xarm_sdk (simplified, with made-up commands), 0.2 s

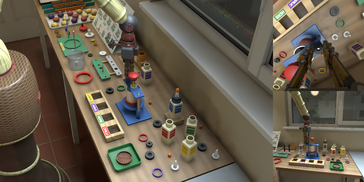R 644 -6 1035, 0 0 -100, 27 96 0, 26. Base. Camera 515 -1274 2001, 10 76 -64, 99 -12 1
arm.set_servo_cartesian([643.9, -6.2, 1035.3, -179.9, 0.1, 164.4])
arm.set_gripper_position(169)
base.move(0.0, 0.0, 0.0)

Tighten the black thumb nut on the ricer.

arm.set_servo_cartesian([643.9, -7.0, 1034.8, -179.8, 0.1, 153.4])
arm.set_gripper_position(138)
base.move(0.2, 0.0, 0.0)
